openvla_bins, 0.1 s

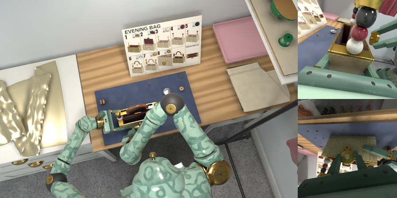R -53 149 1276, 11 -41 91, -91 32 26, 40. L -124 106 1346, 92 -11 38, 23 92 -30, 80. Base. Camera 1386, 0 -31 -95

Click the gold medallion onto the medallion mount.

130 130 135 128 128 128 3 128 128 128 128 128 128 164 128 128 128
